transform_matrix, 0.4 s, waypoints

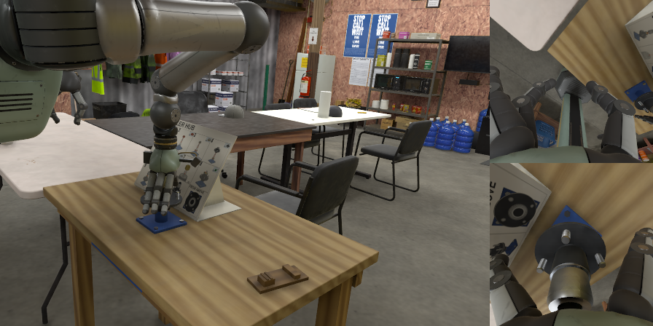R 451 -88 70, 0 -1 -100, -90 -44 1, 126, tips 0 -103 125, 23 98 133, 0 101 130, -23 98 133. L 453 321 235, -1 0 -100, 41 -91 0, 47, tips 0 33 145, 23 -102 129, 0 -32 147, -23 -102 129. Base. Camera -287 -749 459, 84 48 -27, 51 -86 6
right matrix: 0.444 -0.896 0.001 0.451 -0.896 -0.444 -0.015 -0.088 0.014 0.005 -1.000 0.070; gripper: 0.126; thumb: 0.000 -0.103 0.125; index: 0.023 0.098 0.133; middle: 0.000 0.101 0.130; ring: -0.023 0.098 0.133
left matrix: 0.911 0.412 -0.011 0.453 0.412 -0.911 0.000 0.321 -0.010 -0.005 -1.000 0.235; gripper: 0.047; thumb: 0.000 0.033 0.145; index: 0.023 -0.102 0.129; middle: 0.000 -0.032 0.147; ring: -0.023 -0.102 0.129
base: 0.000 0.000 0.000

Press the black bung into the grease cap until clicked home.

right matrix: 0.443 -0.896 0.004 0.451 -0.896 -0.443 -0.013 -0.088 0.014 0.002 -1.000 0.049; thumb: 0.000 -0.102 0.125; index: 0.023 0.103 0.128; middle: 0.000 0.102 0.128; ring: -0.023 0.100 0.130
left matrix: 0.911 0.412 -0.012 0.452 0.412 -0.911 0.000 0.321 -0.011 -0.005 -1.000 0.235; gripper: 0.048; thumb: 0.000 0.034 0.145
